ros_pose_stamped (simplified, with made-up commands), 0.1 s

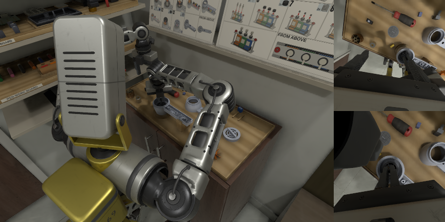R 446 137 113, 27 23 -94, 64 -77 0, 6. L 476 222 201, 0 0 -100, 0 -100 0, 110. Base. Camera -106 -347 683, 57 47 -67, 57 -82 -9
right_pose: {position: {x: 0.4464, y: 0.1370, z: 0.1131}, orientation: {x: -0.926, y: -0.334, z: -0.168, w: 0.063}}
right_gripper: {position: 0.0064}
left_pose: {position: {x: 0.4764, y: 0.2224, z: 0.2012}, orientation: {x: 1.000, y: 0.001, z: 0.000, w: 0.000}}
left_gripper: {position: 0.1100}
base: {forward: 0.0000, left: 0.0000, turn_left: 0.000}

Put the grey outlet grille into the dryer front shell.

right_pose: {position: {x: 0.4463, y: 0.1370, z: 0.1087}, orientation: {x: -0.925, y: -0.334, z: -0.168, w: 0.063}}
right_gripper: {position: 0.0003}
base: {forward: -0.0001, left: 0.0000, turn_left: 0.000}
